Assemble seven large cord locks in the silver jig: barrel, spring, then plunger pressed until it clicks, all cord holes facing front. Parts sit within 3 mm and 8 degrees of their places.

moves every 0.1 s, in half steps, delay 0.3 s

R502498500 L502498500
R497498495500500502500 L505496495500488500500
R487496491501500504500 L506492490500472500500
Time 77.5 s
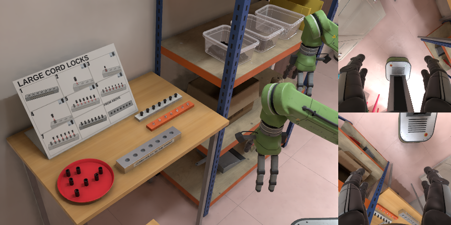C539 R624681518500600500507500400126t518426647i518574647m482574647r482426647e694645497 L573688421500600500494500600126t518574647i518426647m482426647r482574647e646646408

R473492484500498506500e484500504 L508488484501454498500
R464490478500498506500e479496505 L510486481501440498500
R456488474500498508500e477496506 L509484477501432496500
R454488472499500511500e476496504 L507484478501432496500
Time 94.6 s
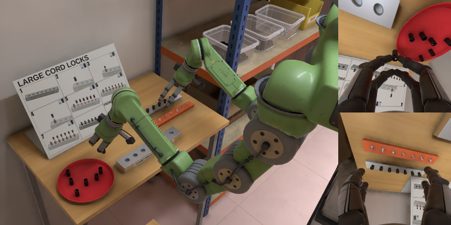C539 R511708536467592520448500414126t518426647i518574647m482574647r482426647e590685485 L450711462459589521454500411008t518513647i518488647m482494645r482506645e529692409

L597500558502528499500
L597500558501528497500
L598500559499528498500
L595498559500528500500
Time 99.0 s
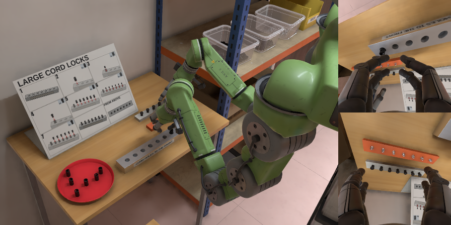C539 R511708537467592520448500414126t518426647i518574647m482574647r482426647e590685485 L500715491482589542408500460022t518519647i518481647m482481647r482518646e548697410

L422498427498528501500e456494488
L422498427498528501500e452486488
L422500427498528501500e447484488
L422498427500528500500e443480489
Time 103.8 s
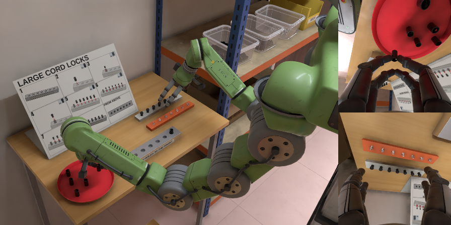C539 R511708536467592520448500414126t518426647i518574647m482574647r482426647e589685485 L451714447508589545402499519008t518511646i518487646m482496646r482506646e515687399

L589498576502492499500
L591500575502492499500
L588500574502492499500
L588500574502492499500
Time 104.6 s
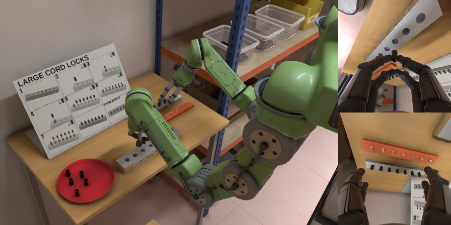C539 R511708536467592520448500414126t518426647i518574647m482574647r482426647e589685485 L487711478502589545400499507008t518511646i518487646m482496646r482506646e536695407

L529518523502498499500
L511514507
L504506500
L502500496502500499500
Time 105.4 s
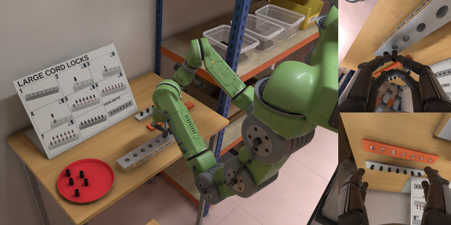C539 R511708536467592520448500414126t518426647i518574647m482574647r482426647e589685486 L503714493500589545400500501008t518511646i518487646m482496646r482506645e543697411

hold
hold
L501500497
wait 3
L501510497
L501520497500502500500
L501524497
L501520497
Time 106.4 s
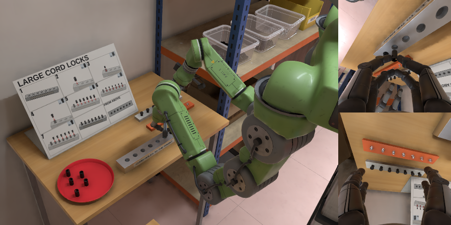C539 R511708536467592520448500414126t518426647i518574647m482574647r482426647e589685486 L503714493500589545400500501008t518511646i518487646m482496646r482506646e543697411

L501516497
L502514499
L502510499
hold
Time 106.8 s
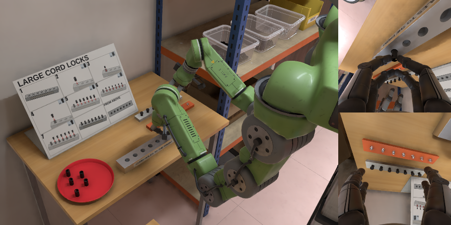C539 R511708536467592520448500414126t518426647i518574647m482574647r482426647e589685486 L503719493501589545400500502008t518511646i518487646m482496646r482506646e544698409

hold
Lt500492497i500513495m500511495r500489495
L501500497t500497499i500505498m500504498r500496498
Lt500501500i500499500m500499500r500501500
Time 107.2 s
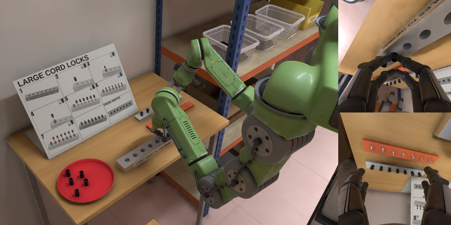C539 R511708536467592520448500414126t518426647i518574647m482574647r482426647e589685486 L503721493501589545400500502008t518511646i518487646m482496646r482506645e545698408

Lt500501500i500499500m500499500r500501500
Lt500502500i500498500m500498500r500502500
Lt500502500i500498500m500498500r500502500
L502496499t500505500i500494500m500493500r500507500
L502490499t500506500i500492500m500489500r500509500
L502480499i500495500
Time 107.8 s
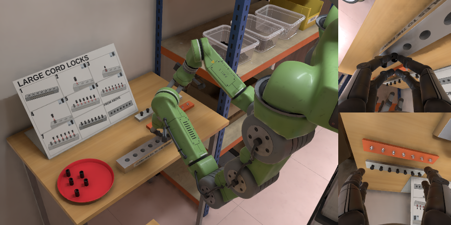C539 R511708536467592520448500414126t518426647i518574647m482574647r482426647e589685486 L503721493501589545400500502013t518514647i518485647m482493646r482509646e545698408

L498472497t500501500i500499500r500505501
L481474483500494500500i500502500m500497501
L460482465500488500500
L440490447500484500500i500502500
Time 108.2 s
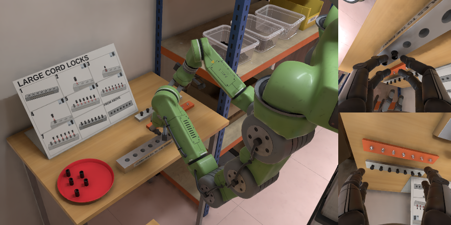C539 R511708536467592520448500414126t518426647i518574647m482574647r482426647e589685486 L503719493501589545400500502025t518520647i518478647m482483646r482517646e544698409

L426496434500480500500
L417498427500476500500
L417498427498476501500
L418500429498476501500
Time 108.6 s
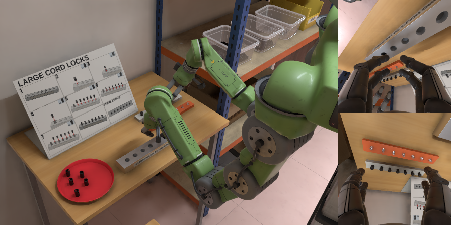C539 R511708536467592520448500414126t518426647i518574647m482574647r482426647e589685486 L494716485497589545400500493022t518519647i518481647m482481647r482519647e542697408

L418500429498476501500
L418498429500476500500
L418498429500476500500
L417500427498476501500
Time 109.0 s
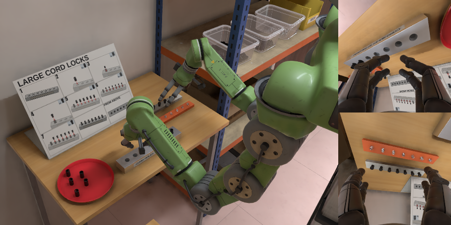C539 R511708536467592520448500414126t518426647i518574647m482574647r482426647e589685486 L476716470489589544403500476022t518519647i518481647m482481647r482519647e538697403

L418500429498478501500
L418498429499478503500
L421498430499476503500
L425500432498476501500
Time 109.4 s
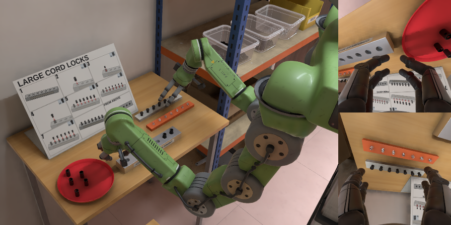C539 R511708536467592520448500414126t518426647i518574647m482574647r482426647e589685486 L458716455483589542408501460022t518519647i518481647m482481647r482519647e532696400

L435504442498480501500
L458514462499488503500
L482524480501494502500
L496516493
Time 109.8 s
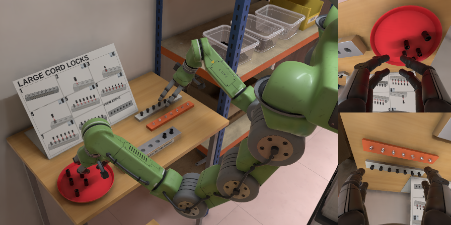C539 R511708536467592520448500414126t518426647i518574647m482574647r482426647e589685486 L442716440476589538416501446022t518519647i518481647m482481647r482519647e525693397

L501506497498498501500
hold
L503498501
hold
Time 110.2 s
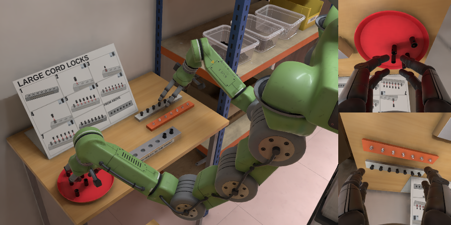C539 R511708536467592520448500414126t518426647i518574647m482574647r482426647e589685485 L437720436474589537418500442022t518519647i518481647m482481647r482519647e523693395

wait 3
L503498501
hold
L503498501
hold
hold
L503510501
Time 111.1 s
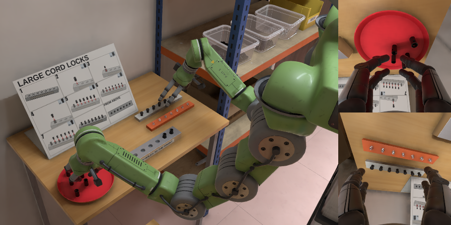C539 R511708536467592520448500414126t518426647i518574647m482574647r482426647e589685485 L437720436474589537418500442022t518519647i518481647m482481647r482519647e523693395

L503522501
L503526501
L501518502
hold
L502502499
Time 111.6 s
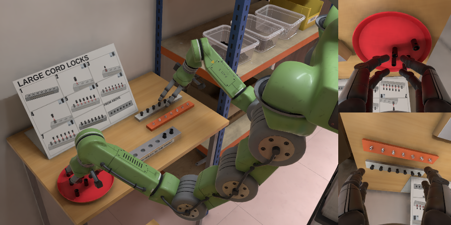C539 R511708536467592520448500414126t518426647i518574647m482574647r482426647e589685485 L437723437474589536418500442022t518519647i518481647m482481647r482519647e524693395

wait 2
Lt500497500i500503500m500504500r500497500
Lt500495500i500505500m500506500r500495500
Lt500495500i500505500m500506500r500494500
Lt500495500i500505500m500506500r500494500
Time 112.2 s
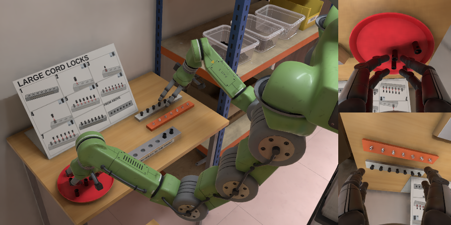C539 R511708536467592520448500414126t518426647i518574647m482574647r482426647e589685485 L437725437474589537418500442022t518519647i518481647m482481647r482519647e524694395

Lt500495500i500505500m500506500r500494500
Lt500499500i500501500m500506500r500494500
Lm500506499r500494499
Lt500497499i500503499m500502499r500498499
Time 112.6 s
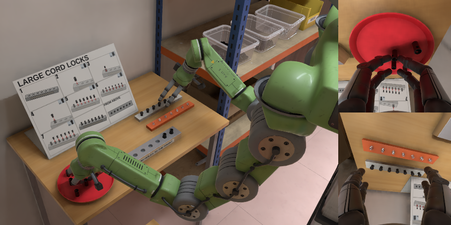C539 R511708536467592520448500414126t518426647i518574647m482574647r482426647e589685485 L437725437474589537418500442012t518514647i518486647m482487647r482513647e524694395

Lt500492498i500510497m500507497r500494497
Lt500488496i500516494m500512494r500488494
Lt500487494i500519491m500516492r500485492
hold
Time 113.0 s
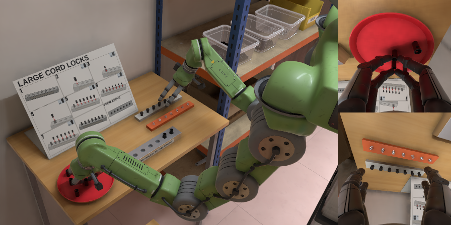C539 R511708536467592520448500414126t518426647i518574647m482574647r482426647e589685485 L437725437474589537418500442011t518513647i518486647m482493647r482507647e524694395

Lr500486493
L502496499i500518492
L502488499
L503476501
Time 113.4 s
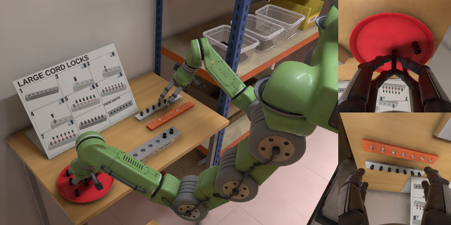C539 R511708536467592520448500414126t518426647i518574647m482574647r482426647e589685485 L437725437474589537418500442008t518511647i518487647m482495646r482506645e524694395

L506458503
L515442510500504500500
L537444529500512500500
L560454549500518500500
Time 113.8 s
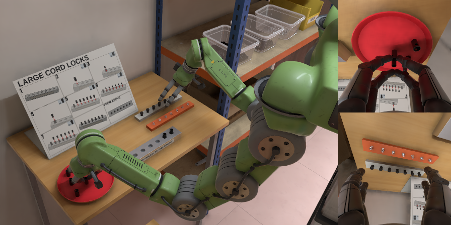C539 R511708536467592520448500414126t518426647i518574647m482574647r482426647e589685485 L437722437474589537419500442008t518511647i518487647m482495646r482506645e524693395

L577474562500522500500
L582490568502524499500
L583500570501526497500
L582500568499526498500
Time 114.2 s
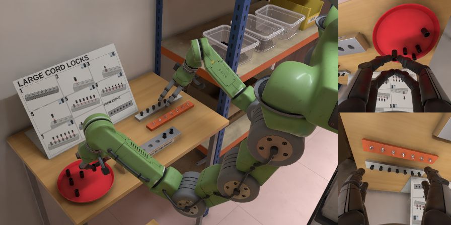C539 R511708536467592520448500414126t518426647i518574647m482574647r482426647e589685485 L446711444476589539414499449008t518511647i518487647m482495646r482506645e524692397

L581498566500526500500
L583498565502526499500
L583500566502526499500
L582498568502526499500
